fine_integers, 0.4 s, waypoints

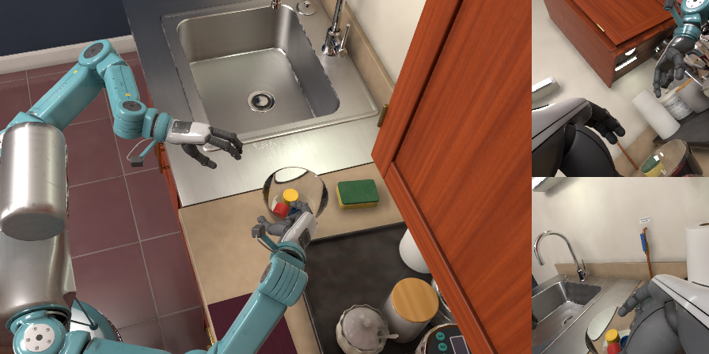R 645 -135 200, -17 80 -57, 98 21 0, 41, tips 15 8 124, 15 85 126, 7 44 74. L 579 47 169, 62 -35 -70, -64 30 -71, 62, tips 15 -8 124, 21 -86 125, 4 -85 125. Camera 352 -705 1266, 23 51 -83, 95 -31 7
64472,-13544,20043,-14341,-17759,-7481,4131,1503,790,12438,1532,8474,12589,666,4369,7376,57857,4711,16875,-13651,22112,-9533,6228,1507,-818,12436,2117,-8560,12536,394,-8532,12536

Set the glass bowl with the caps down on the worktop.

64499,-13538,20017,-14347,-17760,-7474,4141,1500,723,12438,1536,8494,12590,668,4370,7389,56622,5363,17469,-13674,22143,-9485,6216,1515,-824,12438,2112,-8563,12533,371,-8520,12540
